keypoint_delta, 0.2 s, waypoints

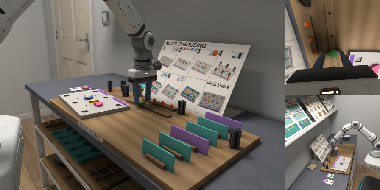R 4 258 803, 0 100 -1, -75 0 -66, 50. Camera 305, 1 29 96, 100 -2 0

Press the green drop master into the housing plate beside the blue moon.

R500505500500499500500499500
